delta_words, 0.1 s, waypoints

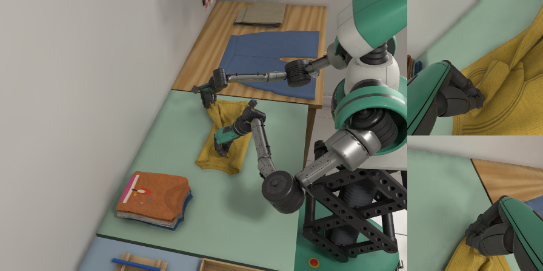R -43 1037 1296, 0 100 0, -45 0 90, 0, tips 15 40 125, 23 50 126, 3 49 125, -12 47 122, -28 49 109. L 27 1035 1019, 0 100 1, 97 0 -24, 0, tips 13 -43 125, 21 -49 125, 3 -51 127, -13 -47 122, -28 -49 109. Base. Camera 1067, -4 68 73, 100 6 0

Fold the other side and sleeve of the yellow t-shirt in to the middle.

R right 2 up 18 away 5 ccw 1t504533484i497482491m501492496r500500500l500501500 L right 1 open 1t503480493i498508497m501507496r500500500l500500500 B499501500
